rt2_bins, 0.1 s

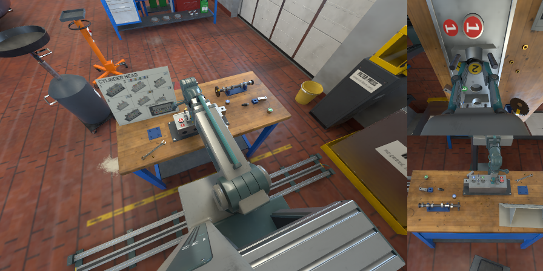R 540 33 106, 0 0 -100, 100 1 0, 32. Base. Head -20 60. Camera 18 147 777, 47 -17 -87, -34 -94 0

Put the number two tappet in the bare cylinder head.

0 128 128 128 128 128 128 142 128 128 128 128 128
